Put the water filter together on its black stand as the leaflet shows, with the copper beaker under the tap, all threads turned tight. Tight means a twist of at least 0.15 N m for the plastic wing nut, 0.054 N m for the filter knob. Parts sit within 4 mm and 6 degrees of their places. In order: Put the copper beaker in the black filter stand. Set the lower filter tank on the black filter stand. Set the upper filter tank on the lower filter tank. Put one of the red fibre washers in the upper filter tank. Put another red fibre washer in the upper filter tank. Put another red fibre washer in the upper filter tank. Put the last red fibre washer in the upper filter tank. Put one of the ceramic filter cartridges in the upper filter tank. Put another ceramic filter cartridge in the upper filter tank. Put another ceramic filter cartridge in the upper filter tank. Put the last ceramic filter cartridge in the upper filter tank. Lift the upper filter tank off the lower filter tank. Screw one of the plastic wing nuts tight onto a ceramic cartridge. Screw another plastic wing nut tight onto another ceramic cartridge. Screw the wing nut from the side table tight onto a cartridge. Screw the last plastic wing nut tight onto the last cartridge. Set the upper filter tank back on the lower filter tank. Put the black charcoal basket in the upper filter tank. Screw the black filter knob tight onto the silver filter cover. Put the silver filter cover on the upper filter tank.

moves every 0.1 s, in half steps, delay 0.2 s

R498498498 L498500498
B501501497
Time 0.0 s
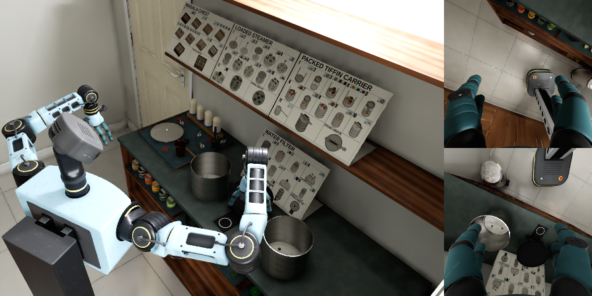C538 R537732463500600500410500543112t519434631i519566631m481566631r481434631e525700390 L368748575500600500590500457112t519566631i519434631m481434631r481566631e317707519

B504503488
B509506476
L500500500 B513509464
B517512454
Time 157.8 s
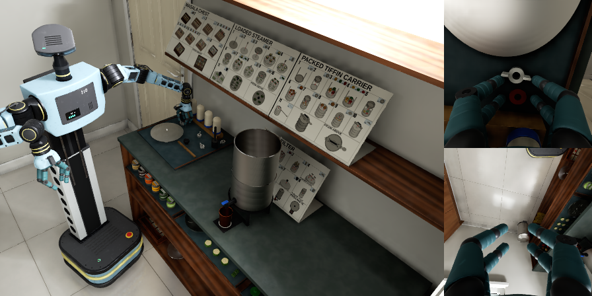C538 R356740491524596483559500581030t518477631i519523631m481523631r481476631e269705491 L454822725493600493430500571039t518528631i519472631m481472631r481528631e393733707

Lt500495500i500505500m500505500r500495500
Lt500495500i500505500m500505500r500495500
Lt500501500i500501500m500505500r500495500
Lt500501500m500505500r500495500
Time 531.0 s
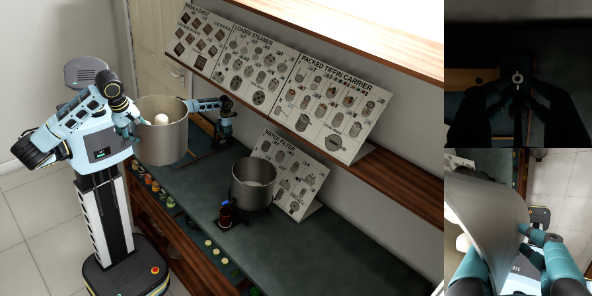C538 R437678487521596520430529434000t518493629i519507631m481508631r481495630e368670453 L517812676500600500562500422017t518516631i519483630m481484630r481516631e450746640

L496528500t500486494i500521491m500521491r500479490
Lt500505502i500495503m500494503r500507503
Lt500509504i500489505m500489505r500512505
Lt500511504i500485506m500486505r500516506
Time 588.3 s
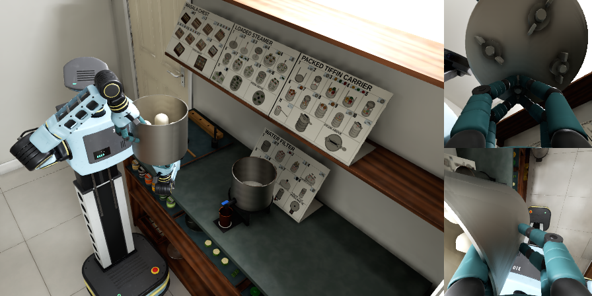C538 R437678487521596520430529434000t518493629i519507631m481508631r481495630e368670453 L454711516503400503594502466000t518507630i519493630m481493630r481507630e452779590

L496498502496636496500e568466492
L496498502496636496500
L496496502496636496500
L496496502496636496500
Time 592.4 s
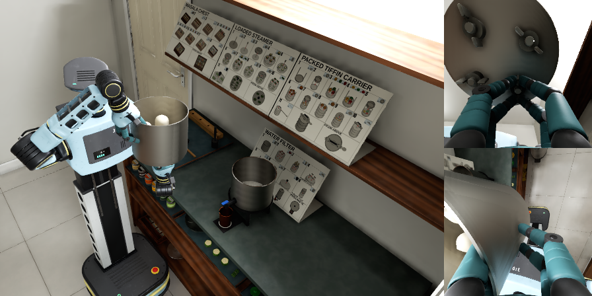C538 R437678487520596519430528434000t518493629i519507631m481508631r481495630e368670453 L453712516502400503580504560000t518507630i519493630m481493630r481507630e435782588

L498502504502414502500
L498502504502420502500
L498502502502442502500
hold
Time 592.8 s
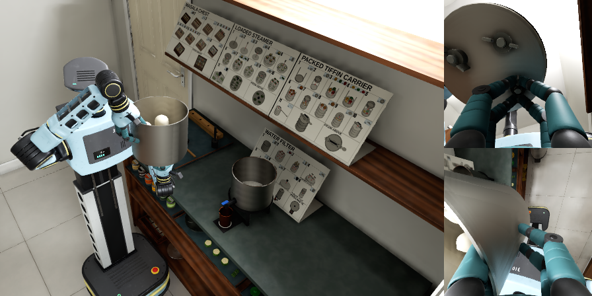C538 R437678487520596518430528434000t518493629i519507631m481508631r481495630e368670454 L453712516502400503542503591000t518507630i519493630m481493630r481507630e426782585

hold
R496488502 L498504504500496500500
hold
hold
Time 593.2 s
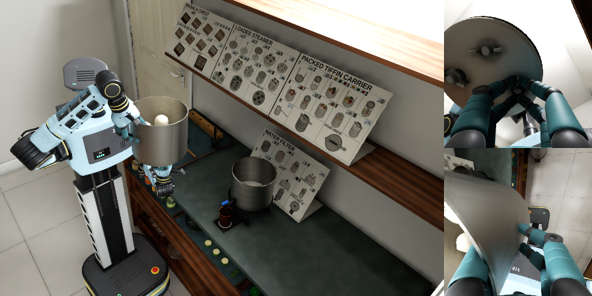C538 R437678487521596519430528434000t518493629i519507631m481508631r481495630e368670453 L453712516502400503518503598000t518507630i519493630m481493630r481507630e421782583

L498494504e508502500
L498486504500508500500
L498486504498548498500
L498490504498594498500
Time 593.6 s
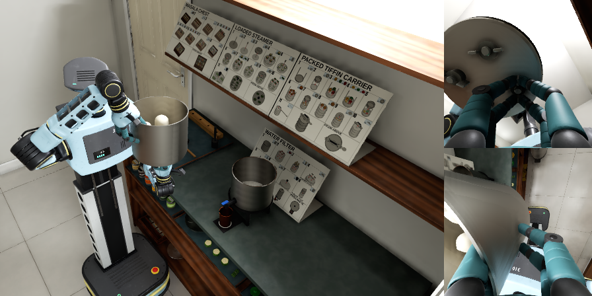C538 R437678487521596519430528434000t518493629i519507631m481508631r481495630e368670453 L453712516503400502517503598000t518507630i519493630m481493630r481507630e421782583

L498496502496628496500e589502525
L498498502496642496500
L498498502496646496500
L498498502496648496500e600484517
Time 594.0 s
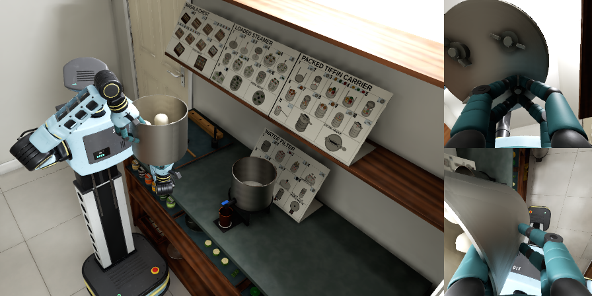C538 R437678487521596520431529434000t518493629i519507631m481508631r481495630e368670453 L453710516503400503565504576000t518507630i519493630m481493630r481507630e429782586

L496498502496648496500
L496498502496648496500
L496498502496648494500
L498498504496648494500e588468498
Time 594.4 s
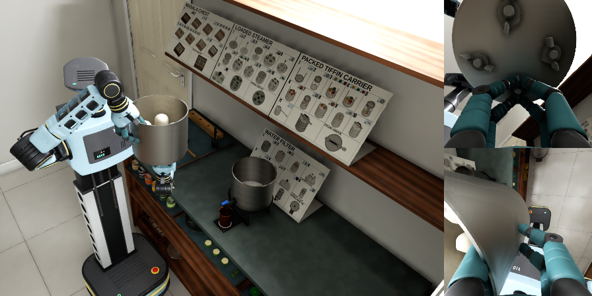C538 R437678487521596520430529434000t518493629i519507631m481508631r481495630e368670453 L454710516503400503600503500000t518507630i519493630m481493630r481507630e446780590

L498498502496648496500
L498498502496648496500
L496496502496646496500
L496496502496646496500e564462488
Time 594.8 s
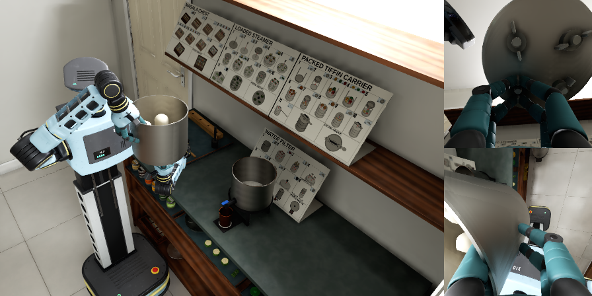C538 R437678487521596520430529434000t518493629i519507631m481508631r481495630e368670453 L454711516503400502564500423000t518507630i519493630m481493630r481507630e460775590

L496496502496648496500
L496498502496648496500
L496498502494648496500
L496498502494648496500
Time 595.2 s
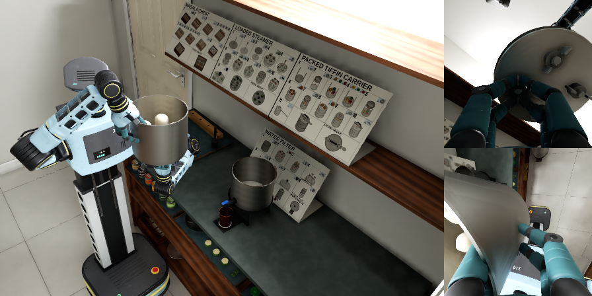C538 R437678487521596520430529434000t518493629i519507631m481508631r481495630e368670453 L454710516503400502484498401000t518507630i519493630m481493630r481507630e471769589

L496498502494648496500e541464479
L496498502496648496500
L496498502496648496500
L496496502496648496500
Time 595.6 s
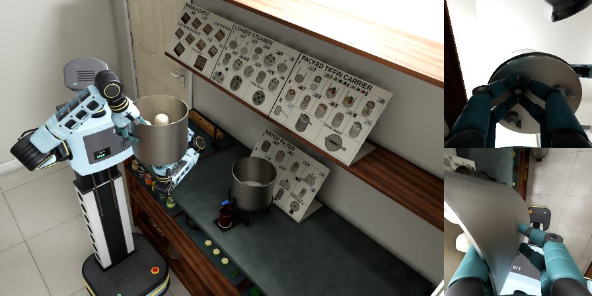C538 R437678487521596520430529434000t518493629i519507631m481508631r481495630e368670453 L454710516503400503414496449000t518507630i519493630m481493630r481507630e478764586

L496496502496648496500e531466481
L496498502496648496500
L496498502496648496500
L496498502496648496500
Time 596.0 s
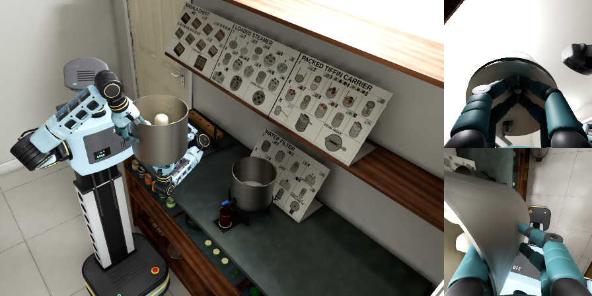C538 R437678487521596520431529434000t518493629i519507631m481508631r481495630e368670453 L454710516503400502405498532000t518507630i519493630m481493630r481507630e484758584

L496498502496648496500e523466479
L496498502496648496500
L496496502496648496500
L496496502496640496500
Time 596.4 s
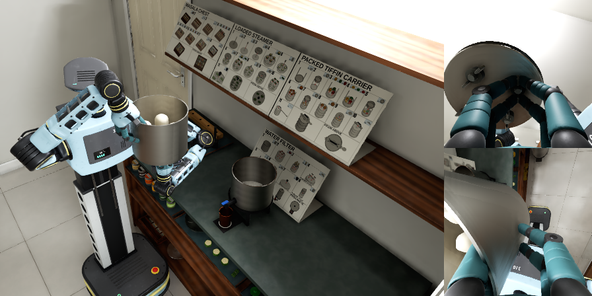C538 R437678487521596520431529434000t518493629i519507631m481508631r481495630e368670453 L454711516502400502463501593000t518507630i519493630m481493630r481507630e488753581

L496496502498600498500
hold
hold
hold
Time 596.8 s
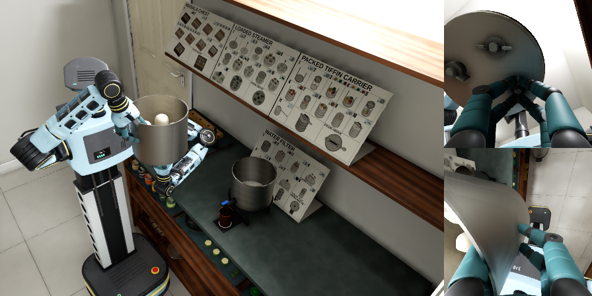C538 R437678487521596520430529434000t518493629i519507631m481508631r481495630e368670453 L454710516502400502535503594000t518507630i519493630m481493630r481507630e491748578

hold
L496508502
L496516502500496500500
L496516502500472500500
L496510502500444502500e494512502
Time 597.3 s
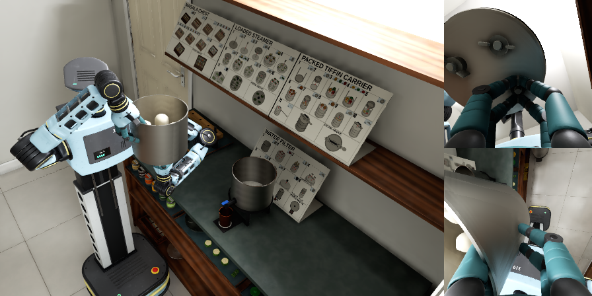C538 R437678487521596520430529434000t518493629i519507631m481508631r481495630e368670453 L454710516503400502538503593000t518507630i519493630m481493630r481507630e491748578

L496504502502422502500t500488494
L496502504502412502500
R494486500508500492500 L496502504502410502500
R494486500 L496502504502410502500
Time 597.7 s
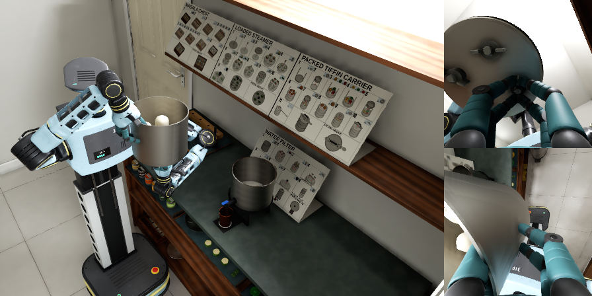C538 R437679487520596519430527434000t518493629i519507631m481508631r481495630e368670453 L454712516503400503514503599000t518507630i519493630m481493630r481507630e490750579

L496502502502410502500
L496502502502410502500
L496502502502410502500e490514508
L496502502502410502500
